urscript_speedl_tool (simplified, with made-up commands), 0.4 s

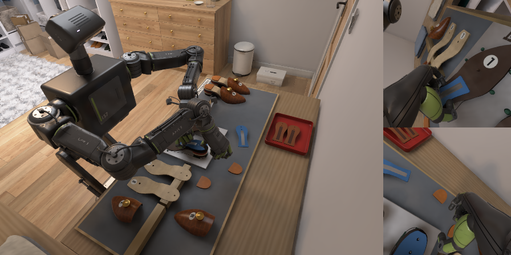R 55 677 565, -22 97 12, 86 25 -45, 37, tips 15 11 113, 15 83 114, 6 44 74, -10 40 66, -21 39 59. L -51 721 655, 30 94 -19, 48 2 87, 22, tips 17 -21 107, 17 -72 108, 6 -45 64, -10 -42 57, -21 -41 52. Base. Camera 775, -3 69 72, 100 5 0

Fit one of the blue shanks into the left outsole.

right: speedl(in_tool([0.000, 0.000, 0.000, 0.00, 0.00, 0.00]), a=5)
right: rq_move(156)
right: set_thumb([0.000, 0.000, 0.000])
right: set_index([0.000, 0.000, 0.000])
right: set_middle([0.000, 0.000, 0.000])
right: set_ring([0.000, 0.000, 0.000])
right: set_little([0.000, 0.000, 0.000])
left: speedl(in_tool([0.001, 0.000, 0.002, -0.03, 0.11, 0.01]), a=5)
left: rq_move(236)
left: set_thumb([0.000, 0.000, 0.000])
left: set_index([-0.001, 0.002, -0.002])
left: set_middle([0.000, 0.000, -0.004])
left: set_ring([0.000, -0.002, -0.004])
left: set_little([0.000, 0.000, 0.000])
set_base([0.000, 0.000, 0.000])
